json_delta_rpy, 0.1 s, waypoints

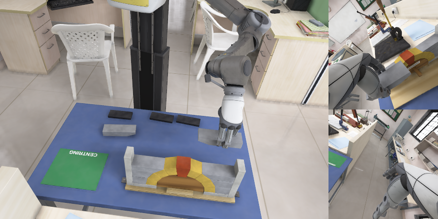R 489 -375 496, 0 0 -100, 100 0 0, 104, tips 9 -10 133, 25 112 135, 7 113 135, -11 113 131. L 563 594 215, 0 0 -100, -96 -29 0, 42, tips 14 -20 134, 26 -79 135, 7 -79 135, -11 -46 60. Base. Camera 1141 606 799, -70 -27 -66, -39 92 4

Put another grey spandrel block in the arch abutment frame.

{"right": {"position": {"x": -0.2, "y": -0.3, "z": -0.2}, "rotation": {"roll": 0.1, "pitch": 0.0, "yaw": 0.0}}, "left": {"position": {"x": 68.1, "y": 1.1, "z": -7.5}, "rotation": {"roll": 0.2, "pitch": -0.4, "yaw": -0.5}, "grip": 0.27, "thumb": {"thumb_x": 1.9, "thumb_y": -22.9, "thumb_z": -5.1}, "index": {"index_x": -1.2, "index_y": 10.7, "index_z": -2.1}, "middle": {"middle_x": -1.0, "middle_y": 11.0, "middle_z": -3.3}, "ring": {"ring_x": 0.0, "ring_y": 0.1, "ring_z": 0.3}}}
